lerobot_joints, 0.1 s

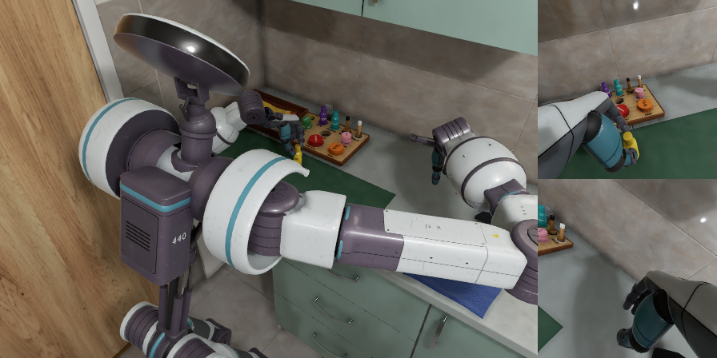R joints 102 71 -89 110 -120 56 -136, 716 -371 112, 0 0 -100, 100 7 0, 40, tips 21 28 153, 30 88 154, 6 88 155. L joints 45 36 -29 128 34 -85 57, 622 101 84, 2 -35 -94, -100 -4 0, 17, tips 22 -32 153, 23 -85 155, 9 -54 93. Torso joints 502. Base. Camera -392 -560 1004, 59 46 -66, 58 -81 -5
{"right_j1.pos": 101.6, "right_j2.pos": 70.6, "right_j3.pos": -89.3, "right_j4.pos": 109.8, "right_j5.pos": -120.1, "right_j6.pos": 55.6, "right_j7.pos": -135.7, "right_grip.pos": 34, "right_thumb_x.pos": 21.0, "right_thumb_y.pos": 27.8, "right_thumb_z.pos": 153.4, "right_index_x.pos": 30.4, "right_index_y.pos": 88.0, "right_index_z.pos": 154.4, "right_middle_x.pos": 5.6, "right_middle_y.pos": 88.3, "right_middle_z.pos": 154.7, "left_j1.pos": 45.0, "left_j2.pos": 36.3, "left_j3.pos": -28.7, "left_j4.pos": 128.1, "left_j5.pos": 33.5, "left_j6.pos": -85.3, "left_j7.pos": 57.0, "left_grip.pos": 14, "left_thumb_x.pos": 21.5, "left_thumb_y.pos": -31.8, "left_thumb_z.pos": 152.8, "left_index_x.pos": 22.8, "left_index_y.pos": -84.8, "left_index_z.pos": 154.9, "left_middle_x.pos": 8.8, "left_middle_y.pos": -54.0, "left_middle_z.pos": 92.6, "t1.pos": 502.0, "forward.pos": 0.0, "left.pos": 0.0, "turn_left.pos": 0.0}

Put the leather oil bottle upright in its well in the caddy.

{"right_j1.pos": 101.6, "right_j2.pos": 70.7, "right_j3.pos": -89.3, "right_j4.pos": 109.9, "right_j5.pos": -120.1, "right_j6.pos": 55.5, "right_j7.pos": -135.7, "right_grip.pos": 34, "right_thumb_x.pos": 21.0, "right_thumb_y.pos": 27.9, "right_thumb_z.pos": 153.4, "right_index_x.pos": 30.3, "right_index_y.pos": 88.0, "right_index_z.pos": 154.3, "right_middle_x.pos": 5.6, "right_middle_y.pos": 88.3, "right_middle_z.pos": 154.7, "left_j1.pos": 48.7, "left_j2.pos": 35.6, "left_j3.pos": -32.5, "left_j4.pos": 127.8, "left_j5.pos": 30.9, "left_j6.pos": -90.6, "left_j7.pos": 55.8, "left_grip.pos": 14, "left_thumb_x.pos": 21.7, "left_thumb_y.pos": -31.6, "left_thumb_z.pos": 152.8, "left_index_x.pos": 22.7, "left_index_y.pos": -84.7, "left_index_z.pos": 154.9, "left_middle_x.pos": 8.0, "left_middle_y.pos": -54.1, "left_middle_z.pos": 92.4, "t1.pos": 502.0, "forward.pos": -0.1, "left.pos": 0.0, "turn_left.pos": 0.0}
